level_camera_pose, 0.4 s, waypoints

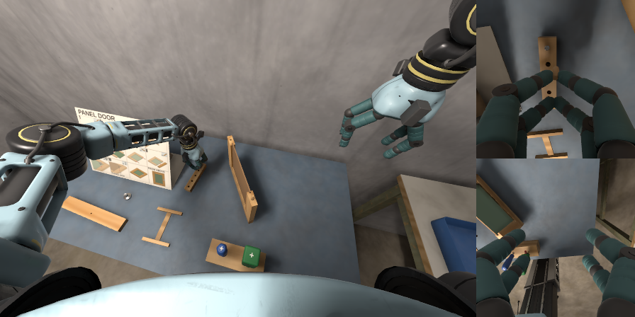R 268 271 234, 0 100 0, 94 0 -34, 68, tips 19 -42 131, 19 42 131, -19 42 131, -19 -42 131. L -178 621 401, 0 100 0, 92 0 -39, 2, tips 19 9 131, 19 -10 131, -19 -7 131, -19 4 131. Base. Head 0 55. Camera 720, 0 82 57, 100 0 0
R567568308500600500594500466068t500500500i500500500m500500500r500500500 L455655350500600500592500461002t500500500i500500500m500500500r500500500 B500500500 E500500

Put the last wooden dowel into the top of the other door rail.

Ri500501500 L479615355500600500587500451000t500491496i500515493m500513494r500486493 E501500
